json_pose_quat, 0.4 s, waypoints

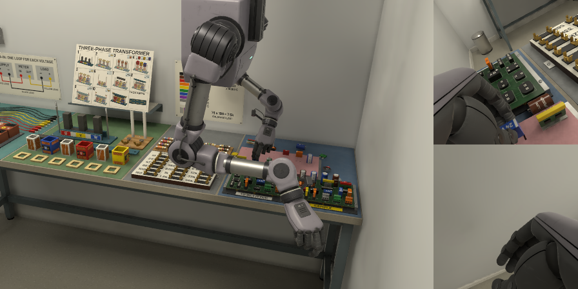R 366 -330 112, 13 -5 -99, 67 -73 13, 17, tips 15 31 124, 22 63 125, 5 62 125, -11 40 66, -27 38 59. L 82 309 44, -19 0 -98, -5 100 1, 6, tips 15 -37 124, 21 -58 125, 5 -58 125, -12 -42 56, -28 -39 51. Base. Camera 362 -1291 844, -25 87 -42, 96 29 3
{"right": {"position": [0.366, -0.330, 0.112], "rotation": [0.047, 0.929, 0.365, 0.052], "gripper": 0.017, "thumb": [0.015, 0.031, 0.124], "index": [0.022, 0.063, 0.125], "middle": [0.005, 0.062, 0.125], "ring": [-0.011, 0.040, 0.066], "little": [-0.027, 0.038, 0.059]}, "left": {"position": [0.082, 0.309, 0.044], "rotation": [0.096, 0.027, -0.995, 0.000], "gripper": 0.006, "thumb": [0.015, -0.037, 0.124], "index": [0.021, -0.058, 0.125], "middle": [0.005, -0.058, 0.125], "ring": [-0.012, -0.042, 0.056], "little": [-0.028, -0.039, 0.051]}, "base": [0.000, 0.000, 0.000]}

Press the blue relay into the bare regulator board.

{"right": {"index": [0.022, 0.064, 0.125]}, "left": {"position": [0.100, 0.288, 0.087], "rotation": [0.102, 0.241, -0.965, -0.032], "gripper": 0.000, "thumb": [0.021, -0.077, 0.100], "index": [0.019, -0.036, 0.115], "middle": [0.005, -0.037, 0.113], "little": [-0.027, -0.039, 0.052]}}
